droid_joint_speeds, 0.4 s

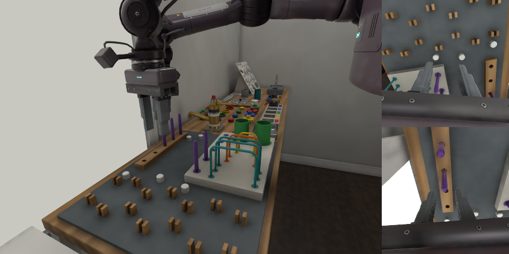R joints 97 -3 -121 37 -70 35 44, 643 -41 139, -1 13 -99, -100 -1 0, 32. L joints 120 34 -123 100 -70 22 48, 502 176 191, 0 0 -100, 97 -25 0, 40. Torso joints 734. Base. Camera 249 496 327, 44 -83 -33, -89 -45 -5

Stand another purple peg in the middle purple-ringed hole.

[-0.10, -0.01, -0.02, -0.05, 0.07, -0.04, 0.00, 0.71, 0.00, 0.00, 0.00, 0.00, 0.00, 0.00, 0.00, 0.63, 0.000, 0.000, 0.000, 0.000]
